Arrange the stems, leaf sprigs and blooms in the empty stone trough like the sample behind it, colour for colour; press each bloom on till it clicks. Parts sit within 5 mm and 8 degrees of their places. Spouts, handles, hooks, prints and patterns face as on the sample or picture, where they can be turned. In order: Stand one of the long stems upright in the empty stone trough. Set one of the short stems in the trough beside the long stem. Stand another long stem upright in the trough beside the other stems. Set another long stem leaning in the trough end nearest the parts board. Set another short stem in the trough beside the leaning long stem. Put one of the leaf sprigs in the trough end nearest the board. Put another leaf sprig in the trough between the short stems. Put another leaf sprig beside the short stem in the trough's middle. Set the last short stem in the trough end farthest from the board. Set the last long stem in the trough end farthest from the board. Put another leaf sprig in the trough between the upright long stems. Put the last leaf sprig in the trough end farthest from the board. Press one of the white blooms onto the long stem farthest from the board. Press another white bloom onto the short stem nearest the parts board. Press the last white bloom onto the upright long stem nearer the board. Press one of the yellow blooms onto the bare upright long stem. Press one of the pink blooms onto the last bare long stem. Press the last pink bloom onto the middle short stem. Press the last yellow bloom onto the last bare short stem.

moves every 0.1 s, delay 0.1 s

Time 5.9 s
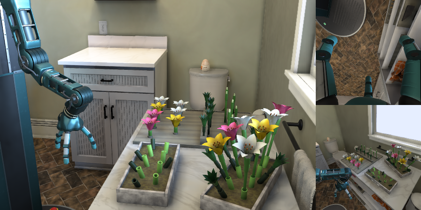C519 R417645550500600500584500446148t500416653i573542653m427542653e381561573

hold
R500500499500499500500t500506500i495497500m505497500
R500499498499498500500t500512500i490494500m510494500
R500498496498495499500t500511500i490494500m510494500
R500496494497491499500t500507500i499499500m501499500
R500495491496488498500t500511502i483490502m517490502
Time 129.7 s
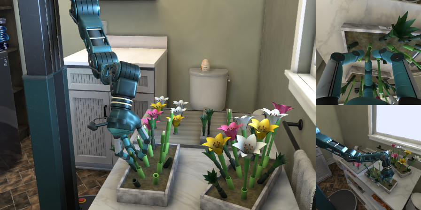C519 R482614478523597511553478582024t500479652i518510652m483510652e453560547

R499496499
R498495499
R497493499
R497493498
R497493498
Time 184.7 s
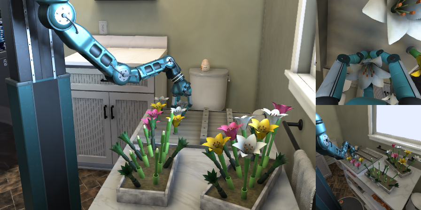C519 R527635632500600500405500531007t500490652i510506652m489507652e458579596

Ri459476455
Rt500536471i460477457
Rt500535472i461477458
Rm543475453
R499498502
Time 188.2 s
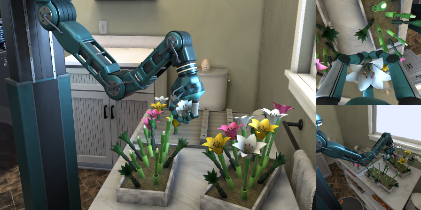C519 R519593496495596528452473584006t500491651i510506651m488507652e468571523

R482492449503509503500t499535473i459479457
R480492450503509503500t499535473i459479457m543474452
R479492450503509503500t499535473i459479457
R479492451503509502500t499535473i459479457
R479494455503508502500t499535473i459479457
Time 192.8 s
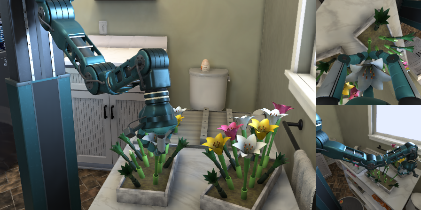C519 R499598458497593537478463590008t500490651i511506651m487507652e458560501

R500501500t500499500m499500500
R500501500t500499499i501500499m499501499
Rt500494499i504502499m496502499
R500500500t500485500i511506500m490506500
Rt500481501i515509501m485508501
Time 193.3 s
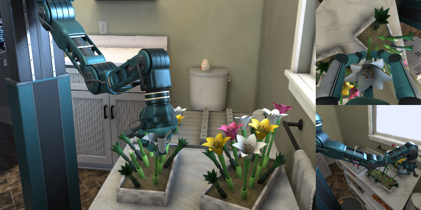C519 R499599458497593538478463590018t500484651i514508651m483510651e458560501

Rt500482501i516510501m484509501
Rt500483501i516509501m485509501
Rt500484500i516509500m485509500
Rt500487500i512507500
hold
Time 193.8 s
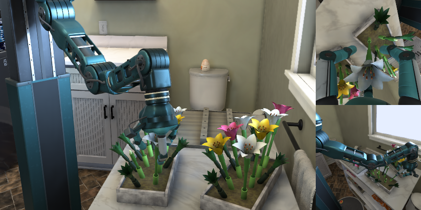C519 R499598458497593538478463590073t500455652i538522652m460523653e458560500

Rm498501500
R500497499
R501492497
R501484493
R501477490
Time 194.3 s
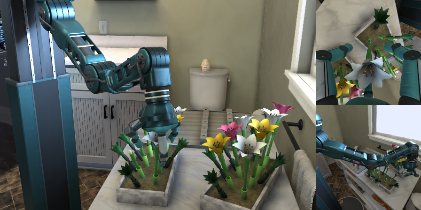C519 R499596457497593538478463590083t500450652i543525652m457525653e459557499

R501474489
R501473489
R501473489
R501472489
R504475495498498499500
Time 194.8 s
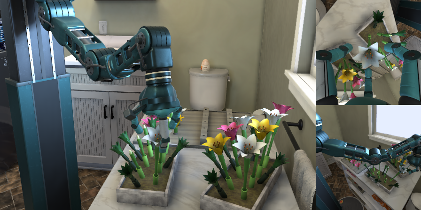C519 R500582451497593538478463590083t500450652i543525652m457525653e461544493

R509481505497496499500
R515488519495493498500
R520494532492491496500
R523501543491489495500
R522504549491489495500
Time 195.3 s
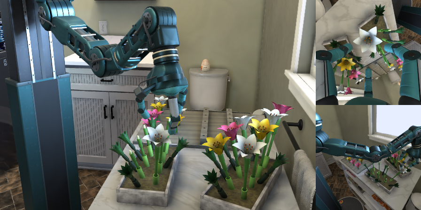C519 R507575459498596528466473590083t500450652i543525652m457525653e465552502

R520507552491489495500
R517509553491489495500
R515511553492489496500
R512512553493489496500
R509512553494490495500
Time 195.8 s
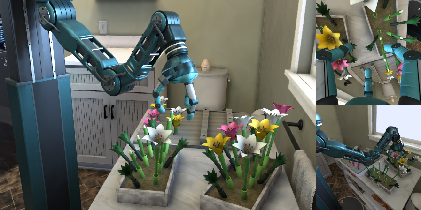C519 R517579487503599511446492584083t500450652i543525652m457525653e468570522

R506513554495491495500
R504513554495491496500
R502512554496491497500
R499512554497492498500
R497513554497493498500
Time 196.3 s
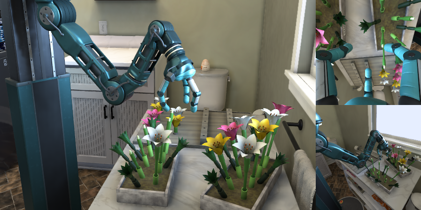C519 R519586515510599502433505574083t500450652i543525652m457525653e464583542

R496512554498493498500
R495512554498493499500
R494511553498493499500
R493511554499494500500
R492510554500494500500
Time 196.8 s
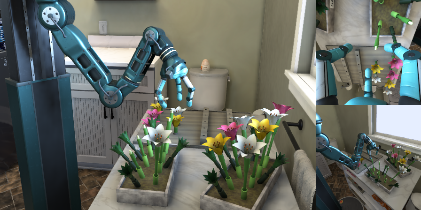C519 R516592544513599499424511564083t500450652i543525652m457525653e456591559

R492510554500494500500
R492510553500494501500
R491510553500494502500
R491510553500494502500
R492510554500495501500
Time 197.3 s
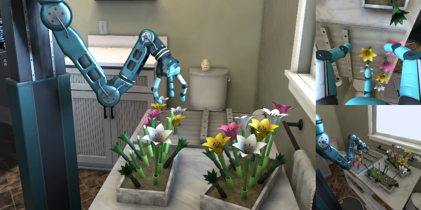C519 R512598573512599499417510555083t500450652i543525652m457525653e450593572

R493509554501495501500
R493509554501494502500
R493509554501494503500
R494510554500494503500
R494510554500494502500
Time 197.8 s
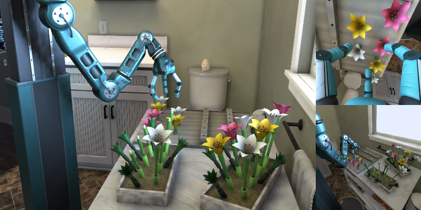C519 R507603603508600500412507546083t500450652i543525652m457525653e447591584

R495510554501494502500
R496510553501494503500
R496511553500494503500
R497511551500495502500
R498511546501495502500
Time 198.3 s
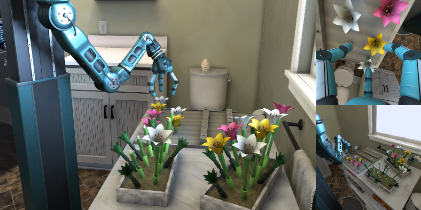C519 R505609631503600500407503536083t500450652i543525652m457525653e448584598

R498511537501496502500
R499510528500497502500
R500509519500498501500
R500508510501498500500
R500505504
